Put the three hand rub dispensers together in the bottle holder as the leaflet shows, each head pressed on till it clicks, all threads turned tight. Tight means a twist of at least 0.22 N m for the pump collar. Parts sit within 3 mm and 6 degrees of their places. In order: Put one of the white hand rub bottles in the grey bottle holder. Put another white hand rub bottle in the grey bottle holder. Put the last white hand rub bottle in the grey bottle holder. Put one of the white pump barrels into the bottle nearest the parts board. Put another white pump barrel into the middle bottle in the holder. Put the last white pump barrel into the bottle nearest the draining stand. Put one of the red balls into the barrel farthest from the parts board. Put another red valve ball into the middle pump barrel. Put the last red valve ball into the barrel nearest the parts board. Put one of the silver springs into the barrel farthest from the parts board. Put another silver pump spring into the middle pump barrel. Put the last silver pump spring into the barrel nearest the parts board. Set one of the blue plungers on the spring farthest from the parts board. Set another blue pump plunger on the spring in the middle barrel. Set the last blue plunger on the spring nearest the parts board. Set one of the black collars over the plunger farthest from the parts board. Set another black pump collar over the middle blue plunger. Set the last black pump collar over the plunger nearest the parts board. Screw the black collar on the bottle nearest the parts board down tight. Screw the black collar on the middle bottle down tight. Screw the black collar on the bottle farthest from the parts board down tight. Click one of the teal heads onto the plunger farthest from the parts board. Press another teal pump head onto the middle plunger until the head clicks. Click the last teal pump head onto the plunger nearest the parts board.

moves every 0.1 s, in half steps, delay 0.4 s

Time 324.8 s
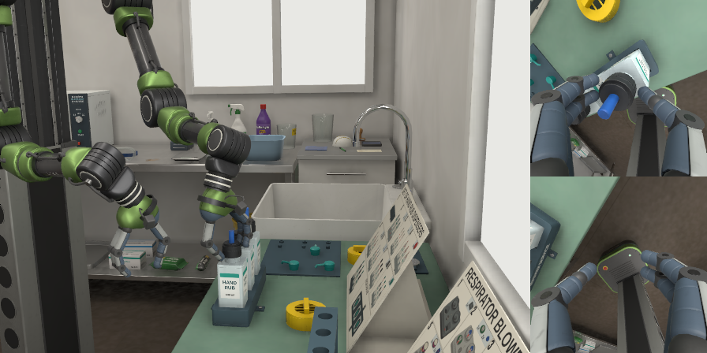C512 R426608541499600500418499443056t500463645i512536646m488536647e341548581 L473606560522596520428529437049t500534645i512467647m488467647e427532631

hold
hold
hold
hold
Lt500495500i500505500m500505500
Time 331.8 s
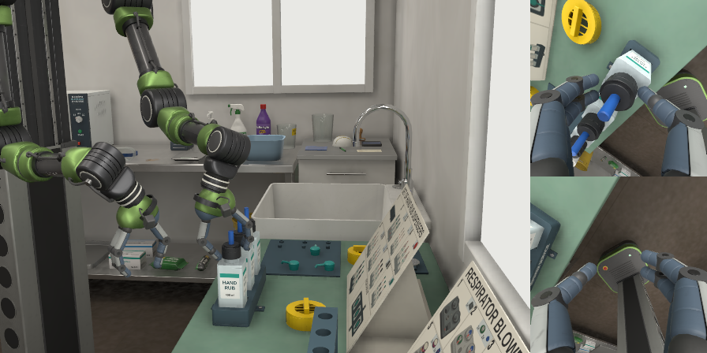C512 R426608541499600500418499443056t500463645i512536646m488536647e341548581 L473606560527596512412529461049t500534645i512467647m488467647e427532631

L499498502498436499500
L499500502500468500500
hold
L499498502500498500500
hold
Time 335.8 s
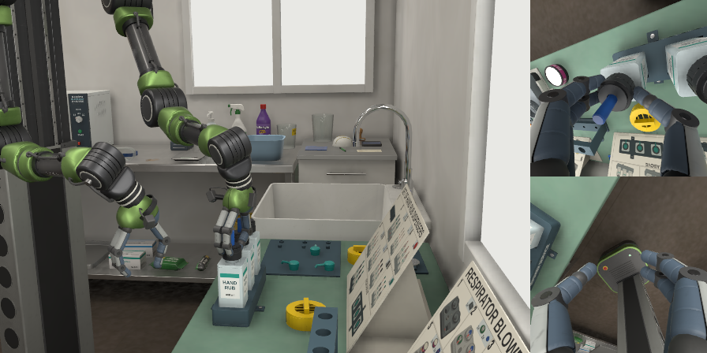C512 R426608541499600500418499443056t500463645i512536646m488536647e341548581 L474607561481595476557530576034t500525644i512475646m488474646e427531631

hold
Lt500469487i500528489
hold
L498500499498506499500
L498500499498522499500
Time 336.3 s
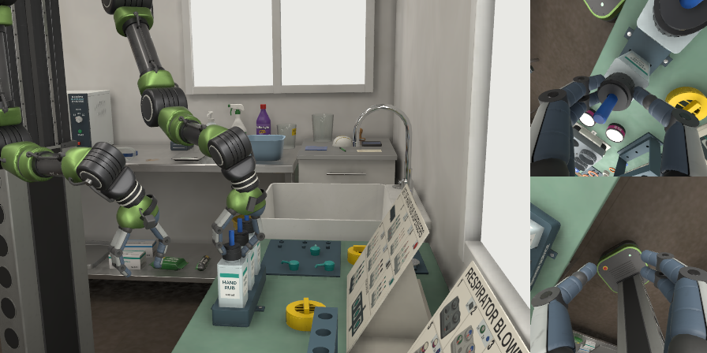C512 R426608541499600500418499443056t500463645i512536646m488536647e341548581 L474607561471595492591530530033t500525644i512475646m488474646e427531631

L499500497498538499500
L499500497498536499500
hold
hold
L497502503497506501500
hold
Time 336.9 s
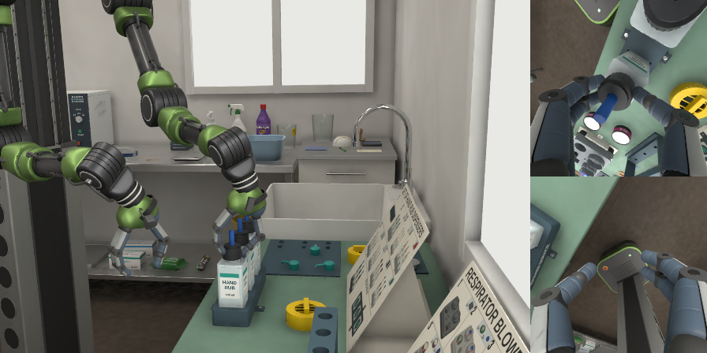C512 R426608541499600500418499443056t500463645i512536646m488536647e341548581 L474607561471596494593529521033t500525644i512475646m488474646e427531631

hold
R491484491500496500500 L497500503t500476492i500523492m500520494
R482468476500492500500 L497498503t500492498i500508498m500507498
R467442452501482498500 Lt500501500i500499500m500499500
R458428434500472500500 L497496503t500502500i500498500m500498500
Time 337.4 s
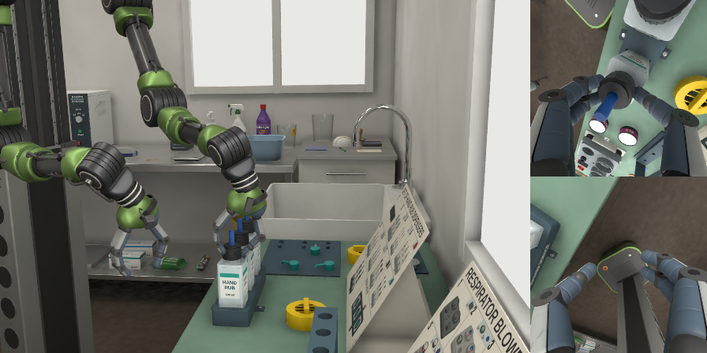C512 R426608541499600500418499443056t500463645i512536646m488536647e341548581 L474607560471596497595529512033t500525644i512474647m488476646e427531631

R453430430500470500500 L497482503t500503500i500497500m500497500
R457444436500474500500 L497464503t500503500i500496500m500496500
R467466452499484502500 L499442502t500509501i500492500m500491500
R479484468499492502500 L498428504
R489496486 L496418518500498496500t500506501
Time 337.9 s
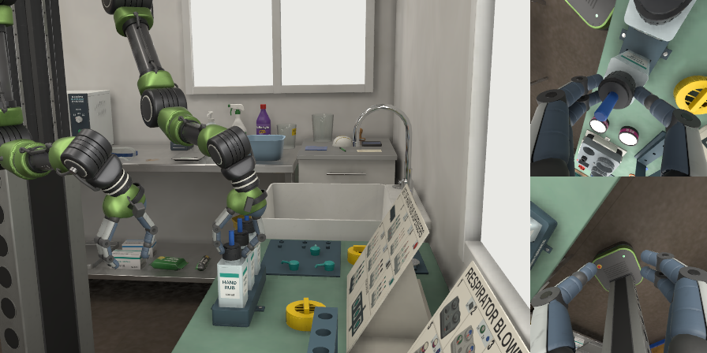C512 R420599532500600500425500434056t500463645i512536646m488536647e343548580 L474607560471596497595529512038t500528644i512472647m488473646e427532631

L493416539501496489500
L487418576503494479500m500499501
L483422609504492471500
L479434631506490468500
L478448635506490468500
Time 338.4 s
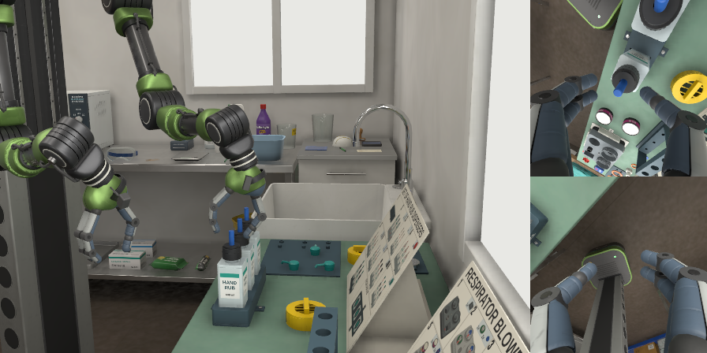C512 R415593523500600500432500427056t500463645i512536646m488536647e346548576 L474593562472596496595528512055t500537645i512465647m488465646e425533634

L482468617507492475500
L486484593506494483500
L491496562504496491500
L495502540
hold
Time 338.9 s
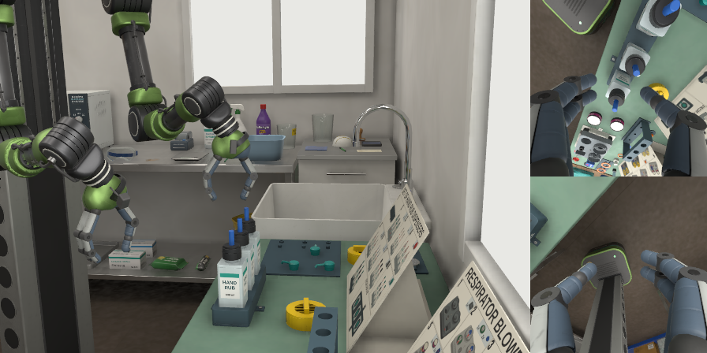C512 R415593524500600500432500427056t500463645i512536646m488536647e346548575 L471579585494600498598507518056t500537645i512464647m488464647e413544651

hold
hold
hold
B503501500
B513506500
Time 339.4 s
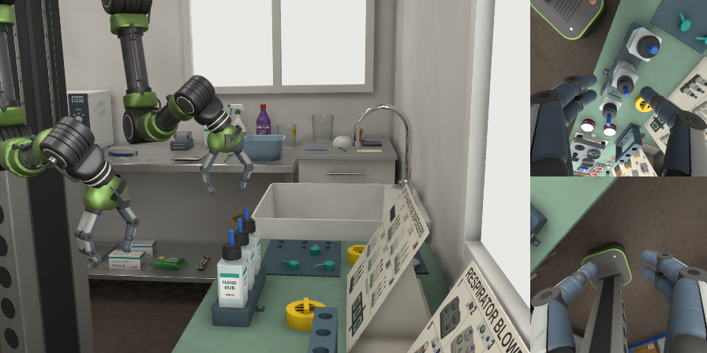C512 R415593524500600500432500427056t500463645i512536646m488536647e346548575 L469578596499600500598501521056t500537645i512464647m488464647e407547662

B527511500
L508502502500500500500 B538516500
B544518499
B545519499
L504502502 B540517500
B529513500
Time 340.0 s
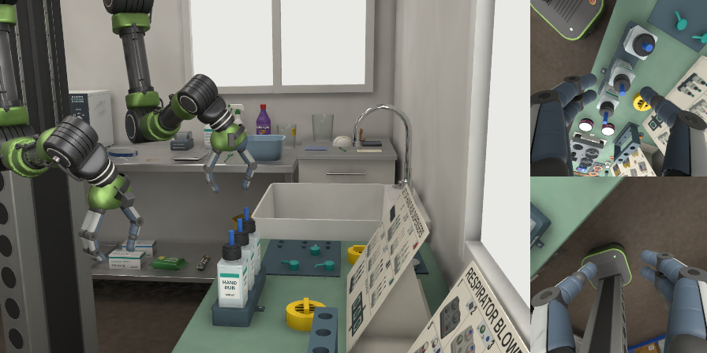C512 R419593523501600500432500427056t500463645i512536646m488536647e352548574 L473577595500600500598500521056t500537645i512464647m488464647e413547661

B516507500
hold
hold
hold
hold
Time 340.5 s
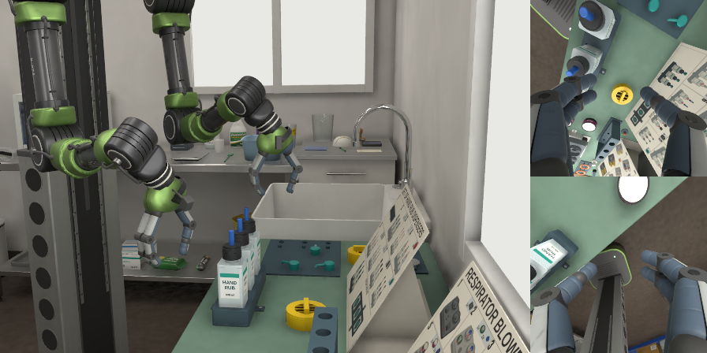C512 R444594519499600500432499427056t500463645i512536646m488536647e375548572 L499579592499600500598501521056t500537645i512464647m488464647e436547658

hold
hold
hold
hold
hold
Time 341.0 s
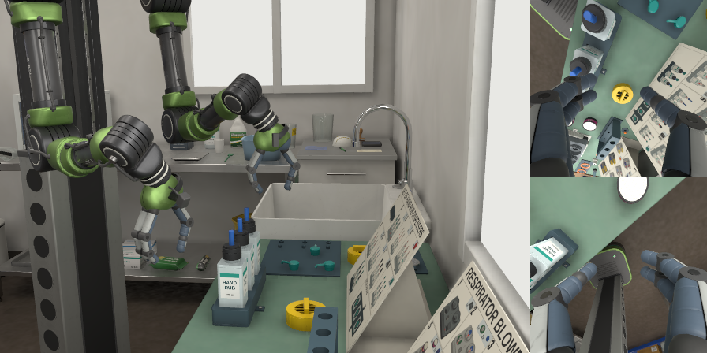C512 R443593520500600500431500427056t500463645i512536646m488536647e376548572 L498577592500600500598500521056t500537645i512464647m488464647e437547658

hold
hold
hold
L504502511500490500500t500496501i500505500m500505500
L505502522500476500500t500495501
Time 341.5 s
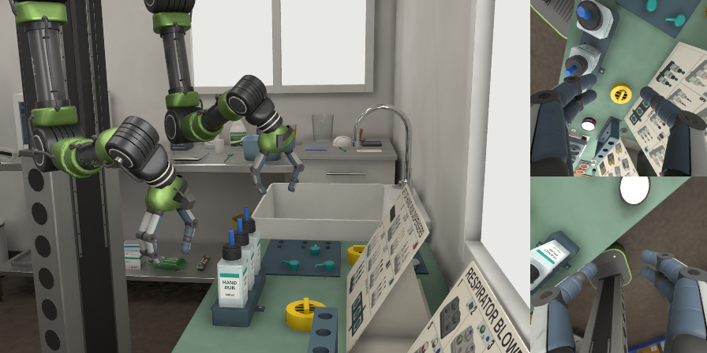C512 R445593520500600500432500427056t500463645i512536646m488536647e376548571 L500578592500600500598500521056t500537645i512464647m488464647e437547658

L508510535496454498500i500505500m500505500
L509520544491434496500t500499500i500501500m500501500
R497498503 L511532549481420489500t500490497i500508498m500508498
L511540553470412484500t500498499i500501499m500501499
L512544552463408485500t500490498i500507499m500507499
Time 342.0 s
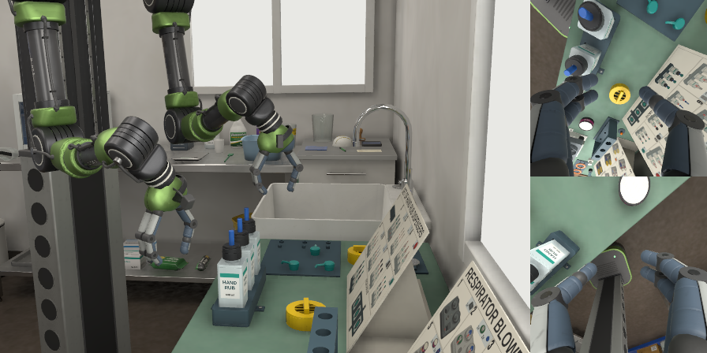C512 R445593519500600500431500427056t500463645i512536646m488536647e377548571 L500578593500600500597500524053t500535645i512466647m488466647e437547658

L511544549457408489500t500503501i500499501m500499501
L511542543456406495500
L508540539458406501500
L507536534460406506500
L506534531462404511500i500499500
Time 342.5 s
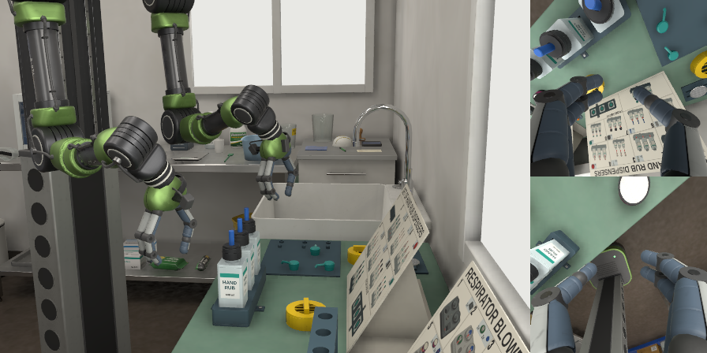C512 R445593519500600500432500427056t500463645i512536646m488536647e376548571 L503585603510598486567503574038t500528644i512472646m488472646e434548664

L505532527463404514500
L506530525465404515500
L506530525467404518500
L506530525469402519500
L504530524470402522500
